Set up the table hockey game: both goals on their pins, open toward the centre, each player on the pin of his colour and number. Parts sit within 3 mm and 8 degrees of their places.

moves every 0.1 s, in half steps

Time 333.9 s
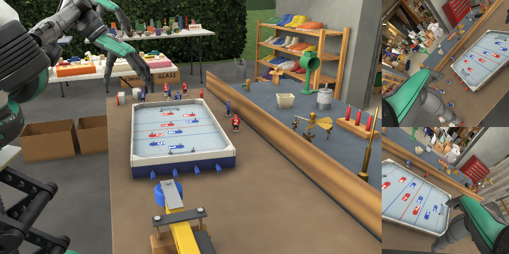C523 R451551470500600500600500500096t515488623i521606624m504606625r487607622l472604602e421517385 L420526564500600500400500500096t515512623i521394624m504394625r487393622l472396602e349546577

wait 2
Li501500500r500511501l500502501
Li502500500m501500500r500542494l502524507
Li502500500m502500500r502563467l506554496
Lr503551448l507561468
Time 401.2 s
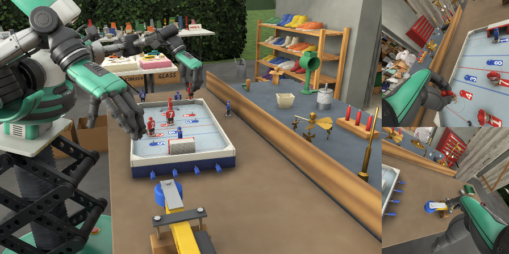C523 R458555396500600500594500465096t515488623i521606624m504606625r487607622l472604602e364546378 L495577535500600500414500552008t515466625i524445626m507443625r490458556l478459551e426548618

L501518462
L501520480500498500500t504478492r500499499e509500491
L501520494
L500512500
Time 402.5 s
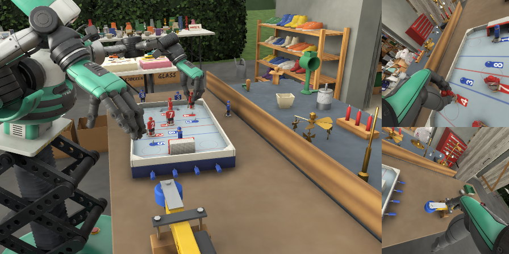C523 R458555396500600500594500465096t515488623i521606624m504606625r487607622l472604602e363546378 L496584531500600500414500550008t515466625i524445626m507443625r490457556l478459551e429549615

L500514500
L500512500
L500514500
L498514500
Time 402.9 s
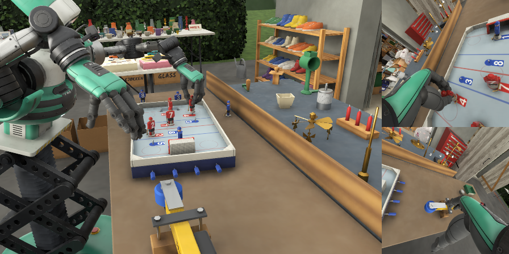C523 R458555396500600500594500465096t515488623i521606624m504606625r487607622l472604602e363546378 L496587531500600500414500550008t515466625i524445626m507443625r490457556l478459551e429551615

L498514500
L500514500
L500512500
L500508500
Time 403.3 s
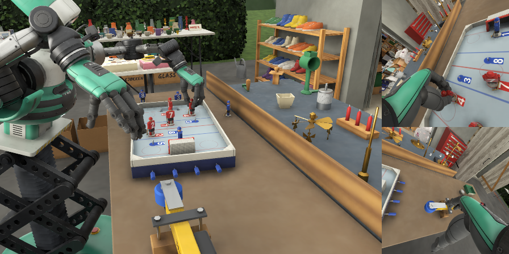C523 R458555396500600500594500465096t515488623i521606624m504606625r487607622l472604602e363546378 L496590531500600500414500550008t515466625i524445626m507443625r490457556l478459551e429552615

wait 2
Lt502489497i499506498m499505498
Lt500501500i500501500m500501500
Li500499500m500499500
Lt500501500i500498500m500498500
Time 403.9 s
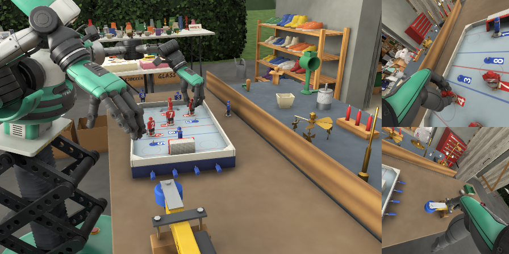C523 R458555396500600500594500465096t515488623i521606624m504606625r487607622l472604602e363546378 L496590531500600500414500550011t515469625i524444626m507442625r490457556l478459551e429552615

Lt500501500i500497500m500497500
Lt500502500i500497500m500497500
Lt500507500i499490500m500492500r500502504l500500502
Li499490500m500492500r500501504l500501503
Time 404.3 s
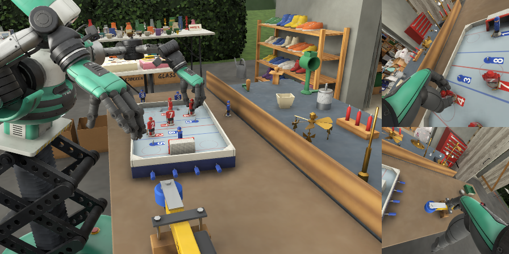C523 R458555396500600500594500465096t515488623i521606624m504606625r487607622l472604602e363546378 L496590531500600500414500550018t515471625i524439626m507438625r490458556l478459551e429552615

Lt500504499m499494500r500502507l501503504
Li500497499l501502505
Lr500500504l500500503
Lr500500502l500500503
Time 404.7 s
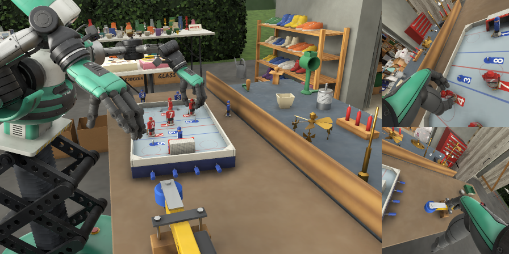C523 R458555396500600500594500465096t515488623i521606624m504606625r487607622l472604602e363546378 L496590531500600500414500550028t515475624i524432625m506432625r490459564l478461557e429552615

L500492500r500500502
L500480500l501500502
L498464502r500500502
L497450504500502500500
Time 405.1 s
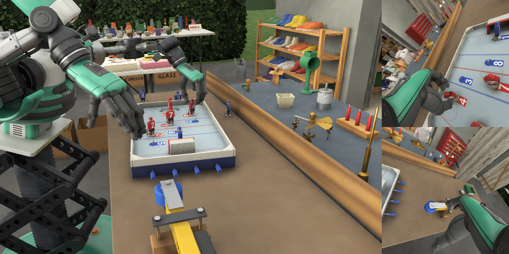C523 R458555396500600500594500465096t515488623i521606624m504606625r487607622l472604602e363546378 L496585531500600500414500551028t515475624i524432625m506432625r490459566l479461559e429551615

L496450518500506500500
L489464539500514500500
L483480568500522500500
L476490592500532500500
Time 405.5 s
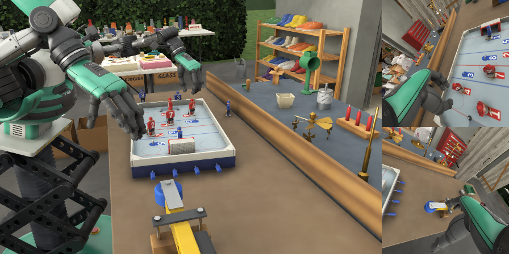C523 R458555396500600500594500465096t515488623i521606624m504606625r487607622l472604602e363546378 L493578542500600500421500561028t515475624i524431625m506432625r490459566l479461559e423549620

L471500609500538500500
L468510619500540500500
L468514621500542502500
L468516619500542502500
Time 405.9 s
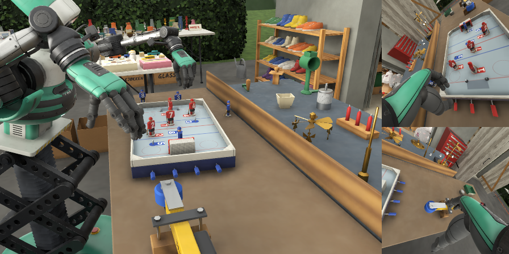C523 R458555396500600500594500465096t515488623i521606624m504606625r487607622l472604602e363546378 L486580567500600500443500582028t515475624i524431625m506432625r490459566l479461559e405549630

L471518609500538500500
L475518594500534500500
L480518576502526502500
L484518558502520502500
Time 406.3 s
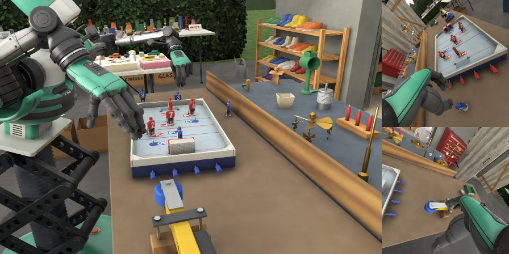C523 R458555396500600500594500465096t515488623i521606624m504606625r487607622l472604602e363546378 L480584585500600500463500593028t515475624i524431625m506432625r490459566l479461559e396548633

L488518541502512502500
L493518523
L496516512500502500500
L499510504
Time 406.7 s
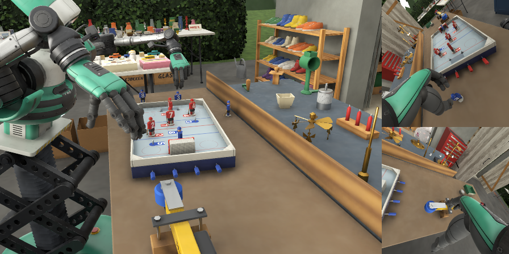C523 R458555396500600500594500465096t515488623i521606624m504606625r487607622l472604602e363546378 L479588590500600500467500594028t515475624i524431625m506432625r490459566l479461559e394548633

L500506500
hold
hold
hold
L498504500500498500500
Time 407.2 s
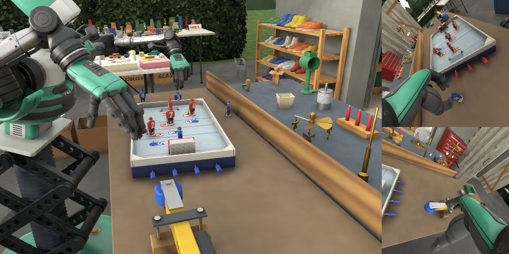C523 R458555396500600500594500465096t515488623i521606624m504606625r487607622l472604602e363546378 L479588590500600500467500594028t515475624i524431625m506432625r490459566l479461559e394548634

L498512498500496500500
L498524498502494500500
L498530498
L498534500500498500500
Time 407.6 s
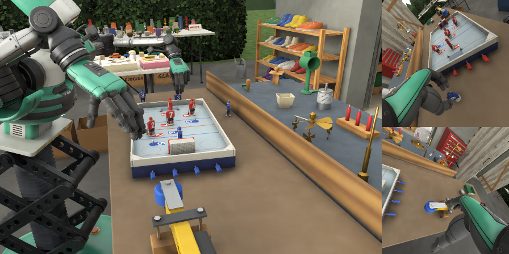C523 R458555396500600500594500465096t515488623i521606624m504606625r487607622l472604602e363546378 L479594590500600501464499593028t515475624i524431625m506432625r490459566l479461559e393548634

L500534500t500499500i500501500m500503500
L500528500t500497500i500504500m500505500
L500522500m500505500
L500514500t500497500i500504500m500505500
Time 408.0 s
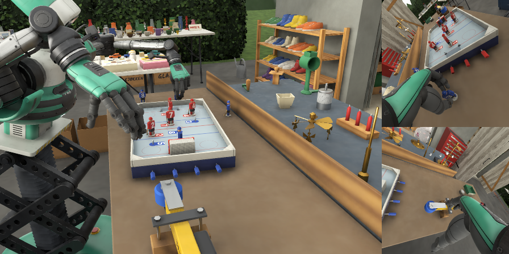C523 R458555396500600500594500465096t515488623i521606624m504606625r487607622l472604602e363546378 L479600590500600500464500593022t515472624i524435625m506437625r490459566l479461559e392548634

L498506500t500497500i500504500m500505500
Li500504500m500505500
Lt500497500i500504500m500505500
Lt500497500i500504500m500505500
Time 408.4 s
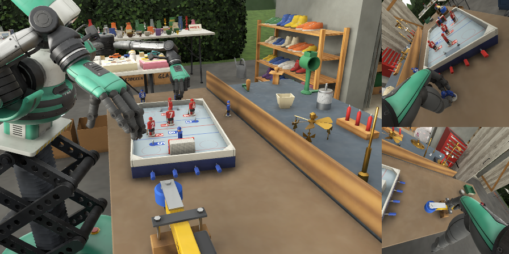C523 R458555396500600500594500465096t515488623i521606624m504606625r487607622l472604602e363546378 L479600590500600500464500593013t515470624i524440625m506443625r490459566l479461559e392548634

Lt500497501i500504501m500505500
Lt500501500i500504500m500501499
Li500506500m500500499
Lt500497499i500502499m500502499
